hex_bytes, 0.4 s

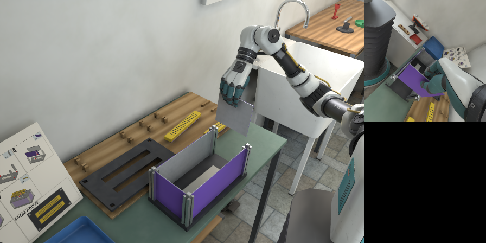R 203 586 905, -2 100 -4, -54 -4 -84, 0, tips 15 39 124, 20 53 126, 5 52 124, -12 49 122, -27 50 109. Base. Camera 1742, 2 60 80, 100 -4 0

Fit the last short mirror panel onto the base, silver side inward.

8258238C080D82E806FFF800800800800800800800800800800800800800800800800800800
